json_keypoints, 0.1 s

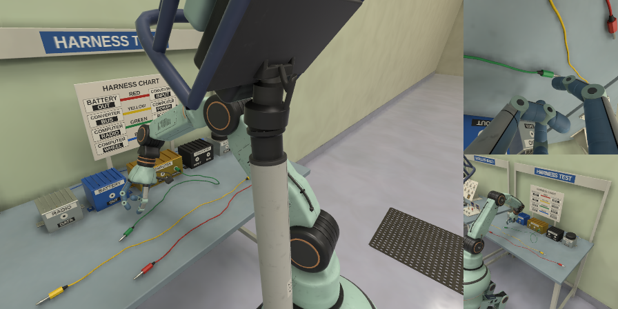R 489 209 77, -14 43 -89, -30 84 45, 38, tips 0 28 103, 23 13 146, -23 13 147. Base. Camera -201 460 638, 61 -64 -46, -71 -70 2
{"arm": {"points": [506.1, 157.2, 183.6, 497.8, 184.5, 63.5, 480.4, 233.4, 89.9], "thumb": [0.0, 28.0, 102.8], "index": [22.9, 13.4, 146.4], "middle": [-23.2, 13.1, 146.7]}, "base": [0.0, 0.0, 0.000]}

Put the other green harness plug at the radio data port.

{"arm": {"points": [503.2, 182.7, 169.7, 492.7, 209.4, 49.6, 471.9, 256.8, 76.0], "index": [22.8, 13.4, 146.4], "middle": [-24.0, 12.3, 146.4]}, "base": [-0.1, 0.0, 0.000]}
